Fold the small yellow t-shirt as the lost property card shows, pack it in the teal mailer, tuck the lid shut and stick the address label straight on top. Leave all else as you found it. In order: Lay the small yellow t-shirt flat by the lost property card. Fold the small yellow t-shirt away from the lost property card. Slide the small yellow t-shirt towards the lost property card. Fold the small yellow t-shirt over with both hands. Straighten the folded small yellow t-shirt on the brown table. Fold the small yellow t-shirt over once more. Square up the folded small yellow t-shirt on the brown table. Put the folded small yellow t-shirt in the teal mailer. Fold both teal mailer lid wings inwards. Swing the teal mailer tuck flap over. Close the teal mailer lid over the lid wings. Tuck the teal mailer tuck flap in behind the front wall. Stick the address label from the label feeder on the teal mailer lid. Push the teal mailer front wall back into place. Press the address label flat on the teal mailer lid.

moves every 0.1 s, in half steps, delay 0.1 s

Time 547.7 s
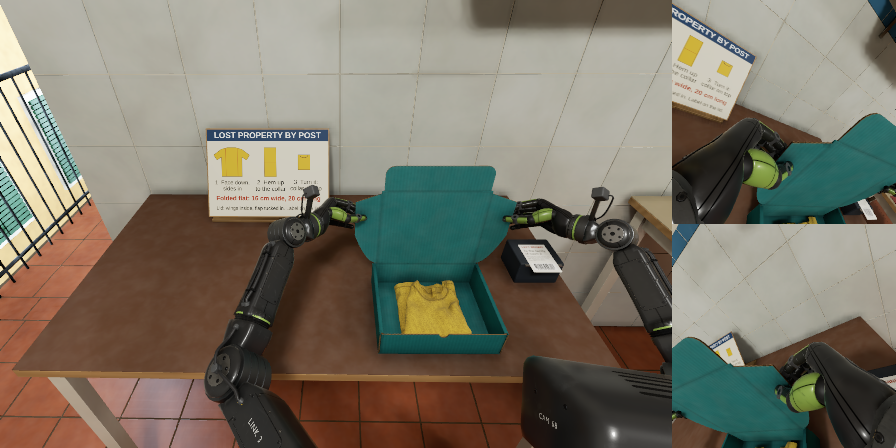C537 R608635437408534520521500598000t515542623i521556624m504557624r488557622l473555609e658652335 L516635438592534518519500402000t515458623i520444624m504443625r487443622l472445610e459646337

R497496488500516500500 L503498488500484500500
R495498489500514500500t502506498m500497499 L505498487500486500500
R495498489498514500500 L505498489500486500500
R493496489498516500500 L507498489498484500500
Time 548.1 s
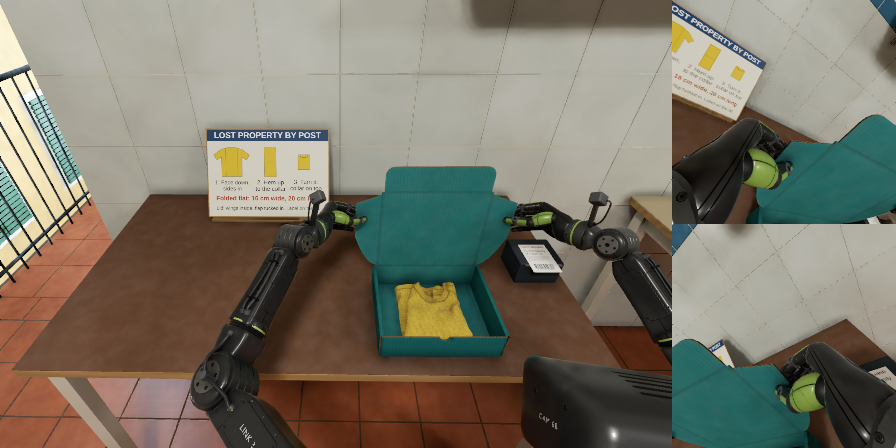C537 R607635435411534531532500595000t515542623i521556624m504557625r487558622l473555609e662654332 L516635436590534528530500405000t515458623i520444624m504443625r488442622l472445610e454646333

R490498487500516500500 L509498487498484500500
R490498487500514500500 L509498487500484500500m500502499
R489498489500514502500 L511500487500486500500e496500496
R489498489500516502500e500504498 L511500489500486500500e498500498
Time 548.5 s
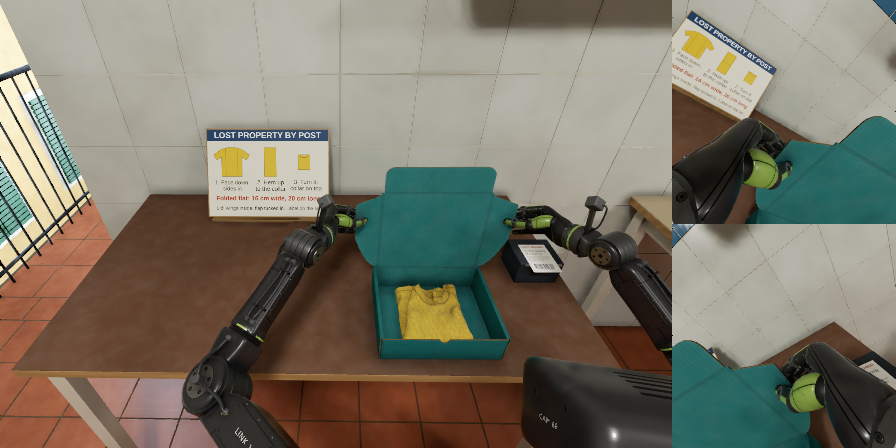C537 R607635433415534540542500591000t515542623i521556624m504557625r487558622l473555609e665655329 L516635435586534538540500409000t515458623i520444625m504443625r488442622l472445610e452646331

R487498489498516500500 L513500489498486500500
R485498490498514500500 L515500488498484500500
R500498498500500500500 L500498498500500500500
hold
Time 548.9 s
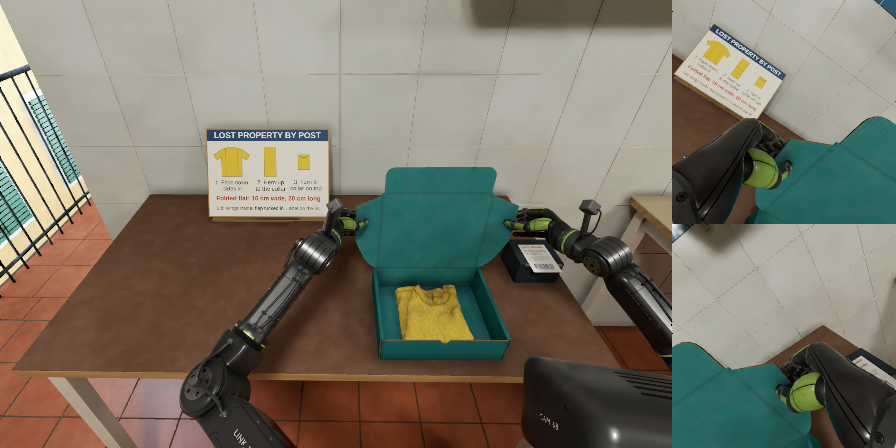C537 R606635432420534550553500585000t515543623i521557624m504558625r487559623l473555609e665656328 L517635433581535548551500414000t515457622i520444625m504442625r487441622l472445610e451647330

hold
Rr501494498
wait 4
Rt504514495i499493498m501494497r501493497 Lt502487495i500508497m500504498r500505498
Rt505524489i499488496m501491496r501492497 L502498498t504477489i500513495m501507497r501507497l500501499
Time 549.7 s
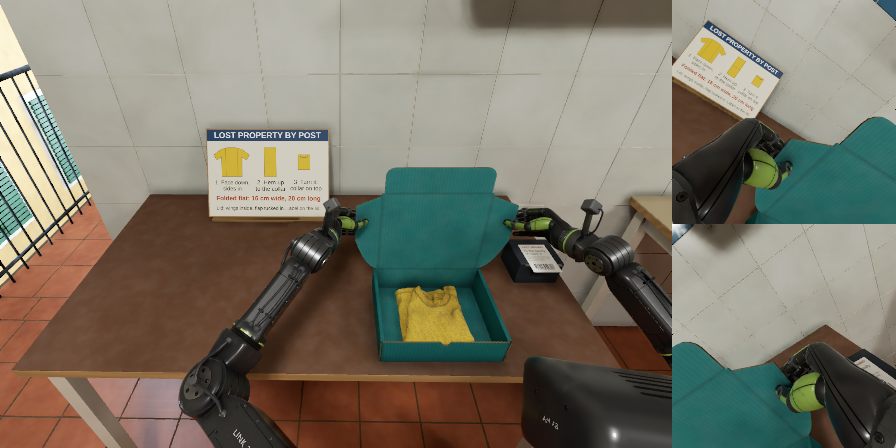C537 R607635432419534547550500586000t515542623i521556624m504557625r487559623l473555609e665655328 L517635433582535545548500412000t515458623i520444625m504442625r488441622l472445610e451646330

R498496496t505525487i499487495m501490495 Lt504476488i499514494
Rt505525487l500499500 L504498496500498500500m501507497
R497496494500502500500i499486494 Li499515494
R495498494t505524488m500490495 L506498495500498498500t504478489
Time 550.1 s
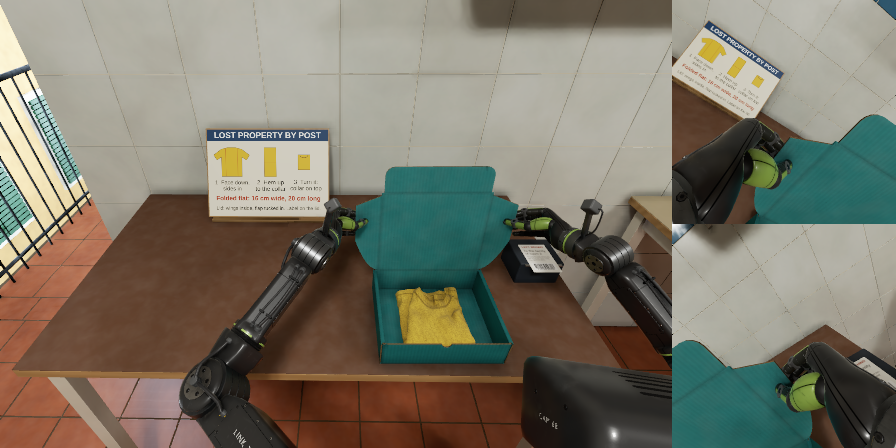C537 R607635432419534548550499586000t515544622i521556625m505557625r487558623l473555610e665655328 L517635433582535546548501412000t515456622i520444625m505443625r488442622l472446609e451646330

R495498494498504500500 L506498495500496498500m500508496
R494496497498506500500r501492497 L508498495500494500500
R491496495500506502500 L508496495500494500500
R491498495500506502500 L508496495500494498500
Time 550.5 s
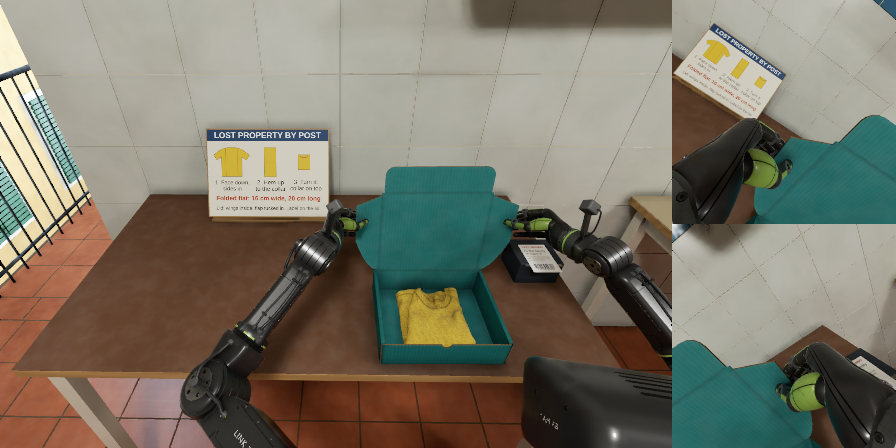C537 R607635432420535550553500585000t515544622i520556625m504557625r487558623l473554609e665656328 L517635433581534548551500414000t515456622i522444625m504443624r488442622l473446609e451647330

R491498495500506500500 L509498493500494498500
R491496495500506500500 L511498493500494500500
R489496495500506502500 L511498495500494500500
R489498495498506502500 L511498495
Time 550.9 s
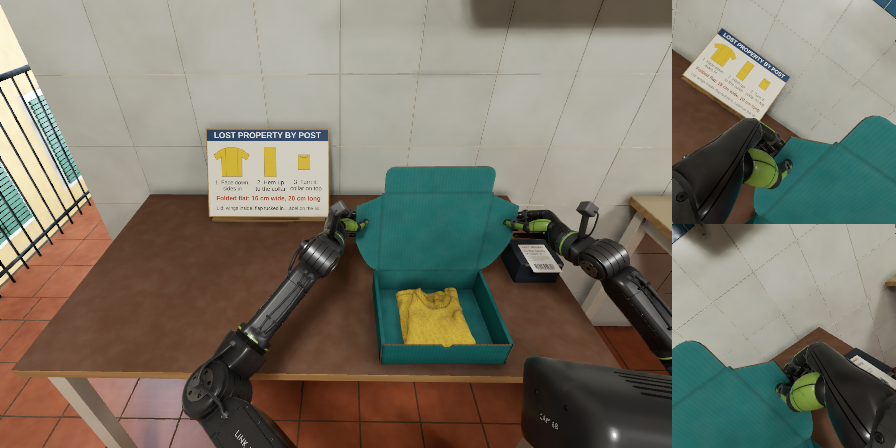C537 R606635431423534554557499582000t515544622i520556625m504557625r487558623l473554609e664657328 L517635433578534552555500417000t515456622i522444625m504443624r488442622l472446609e451648330

R489498495498504500500 L511498495500496498500
R487498495500502500500
hold
R490498497500500502500 L510498497500500498500i498516493l501500500
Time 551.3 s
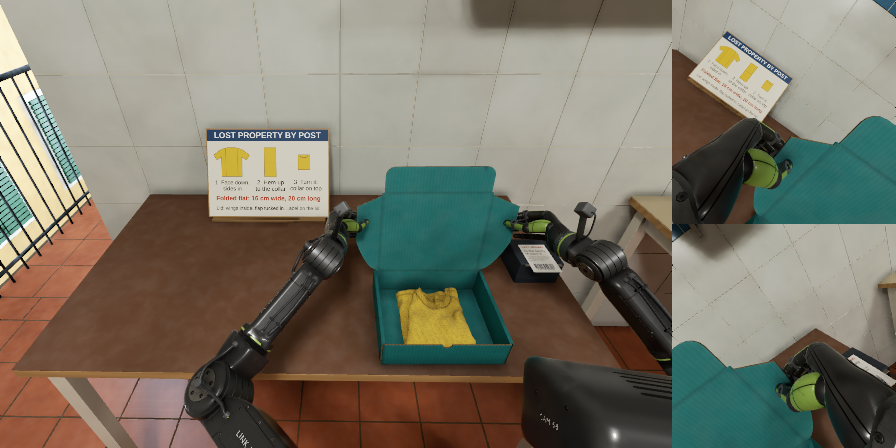C537 R606635431425535557560499580000t515544622i520556625m504557625r487558623l473554609e664657328 L517635432577534554558500418000t515456622i522444625m504443624r488442622l472446609e452649330

hold
hold
Rt506523489m501489494r501492496
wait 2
R490498499
R488498499498500502500 L512498497
L512498497500500498500
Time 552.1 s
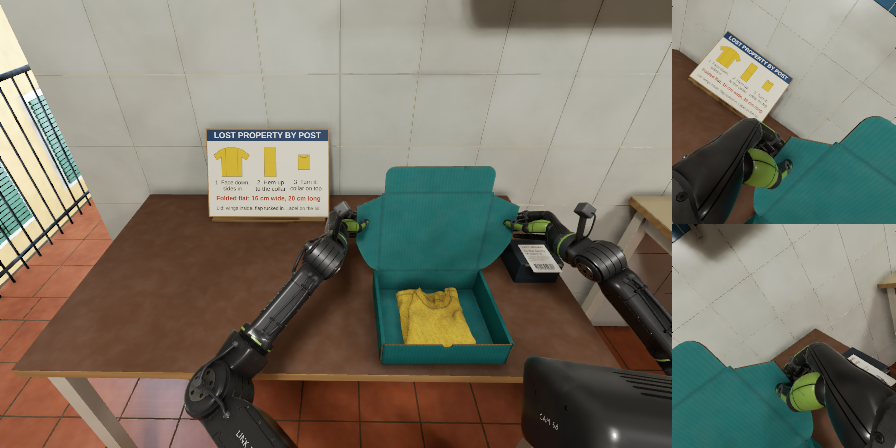C537 R606635431425534557560499580000t515544623i520556625m504557625r487558622l473554609e664658328 L517635432576534555558500419000t515456622i522444625m504443624r488442622l472446609e452649330

R486498500 L514498498
R484498500500502500500 L516498498500498498500t504479490
R484498500r501494497 L518498498
R484498500498500502500 L518498498
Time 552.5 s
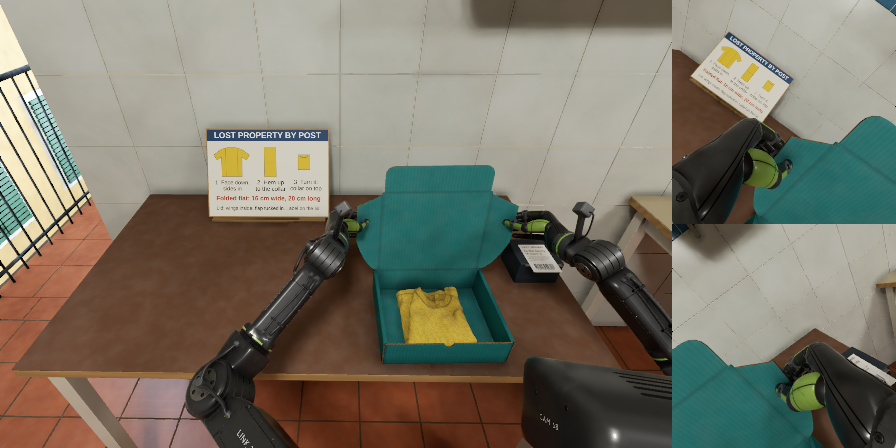C537 R606635431426535558561499579000t515544623i520556625m504557624r488557622l473554609e663658329 L518635432575535556559500419000t515456622i522444625m504443624r488442622l472446608e453649331

R484498500498500502500 L518498498502500498500
R484500500498502502500r500498499 L518498498502498498500
R484500498
R484500498 L516498498500500498500i498517492l502499500
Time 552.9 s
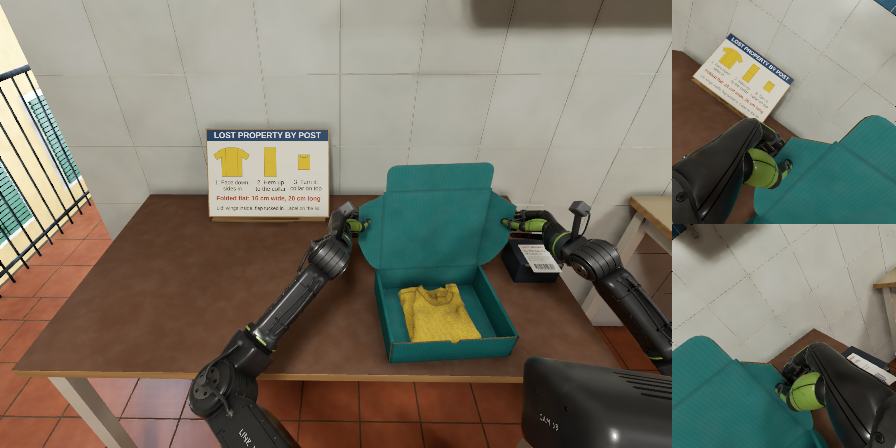C537 R605634432427534559563500578000t516544623i520557625m504556624r488555620l473554609e662658330 L519635433575535557561500420000t516456622i522444625m504443624r488442622l472446608e454649332

R486500498500500500500 L516498498500498498500
R486502498500502500500 L518498498
R486502498500504502500 L516498496500496498500
R485502496498504502500t503524488m500492497 L516498496500494498500
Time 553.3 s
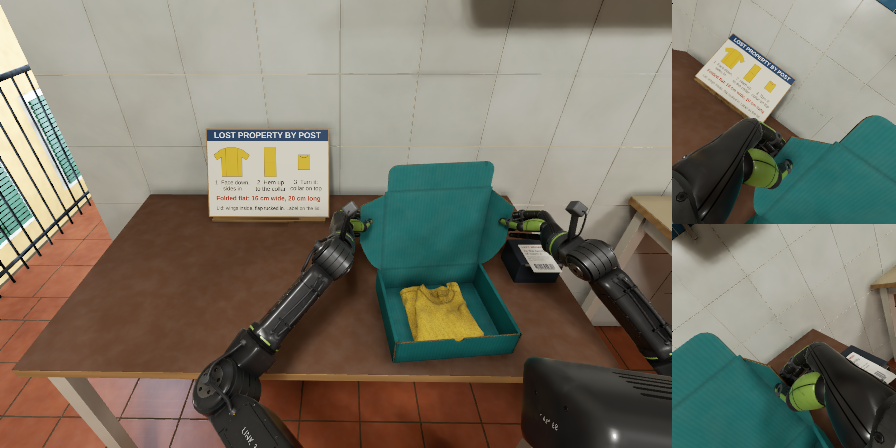C537 R604634432428534561565500576000t517543623i520557625m504555623r488554620l473554609e661659331 L520635433574534558562500422000t516456622i523444625m504443624r488442622l474445608e455650332

R485502496498504500500 L518498496502494498500
R485502496500506500500 L518498496502494500500
R483502496500506500500 L517498494500494500500
R483502496498506500500 L517498494500494498500
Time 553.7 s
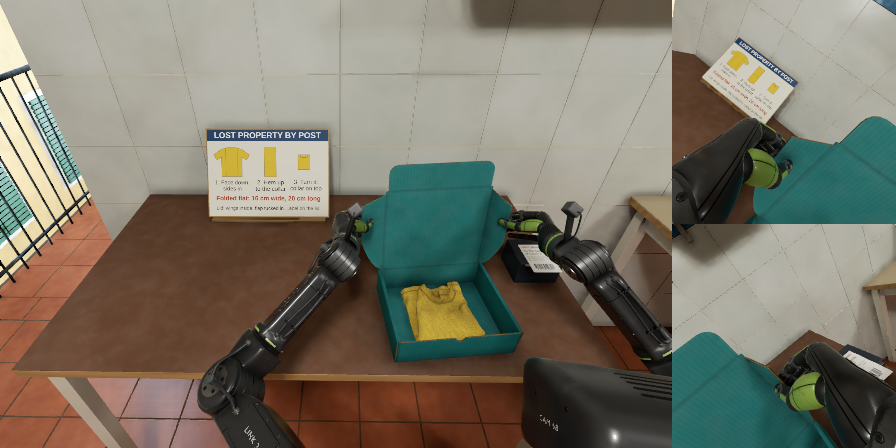C537 R603634431432534565569500573000t517543623i520557625m504555624r488554620l473554609e659660332 L520635433570534562566500425000t516456622i524444625m504443624r488442622l474445609e456651333

R483502496498504500500 L517498494500494498500
R485504496500502500500 L518498496500494498500
R485504496500502500500
L516500496500498498500
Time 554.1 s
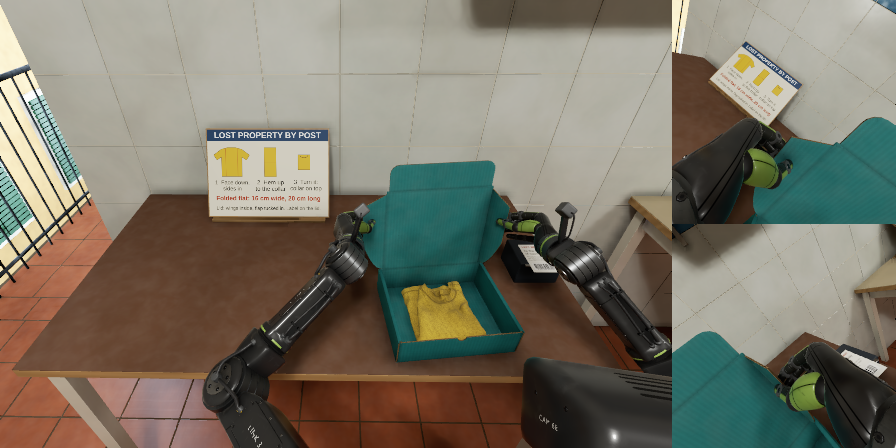C537 R602634431435534568573500569000t517543623i520557625m504555624r488554620l473554609e657660333 L521635432567534566570500429000t516456622i524445625m504443624r488442622l474445609e458652334

R488504497498498502500
Lt504479490i496517492m500507497l500499500
hold
Rt502525487
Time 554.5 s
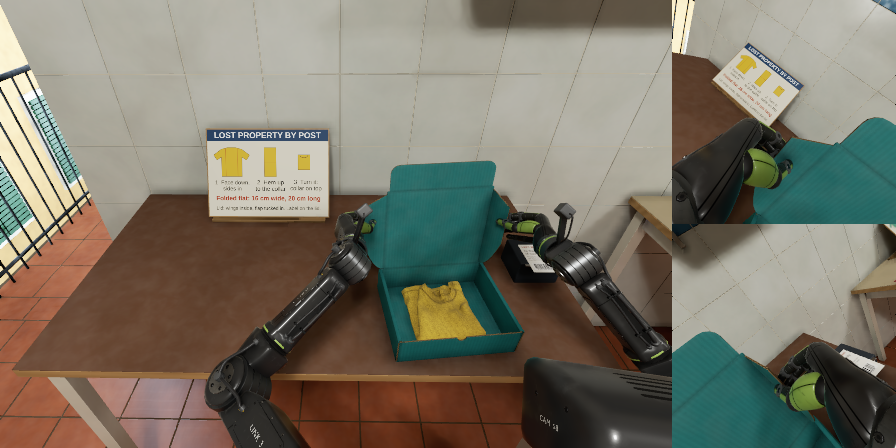C537 R602634431436534569574500567000t517543623i520557625m504555624r488554620l473554609e656661333 L521635432566534567571500430000t516456622i522444625m504443624r488442622l474445609e459652335

hold
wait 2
L512502499500500500500
R488504499498494500500 L512502499500498500500
L512504497500496498500
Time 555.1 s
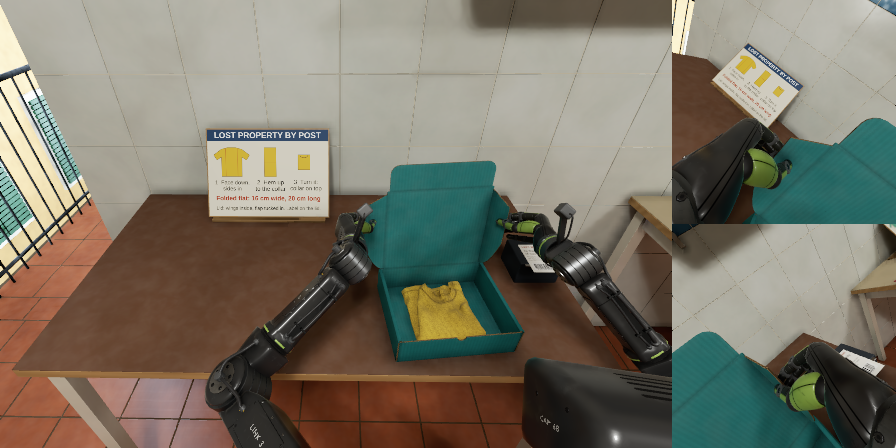C537 R602634431436534569574500567000t516543623i520557625m504555624r488554620l473554609e656661333 L522634432566534567571500430000t515456622i518444625m504443624r488442622l473444609e459652335

R488506497500494500500 L512504497500496498500
R488506497500492500500 L512504497498494498500
L512504499498494498500t506480491l499500500
R486506498498492500500t501525487 L512504499500494498500
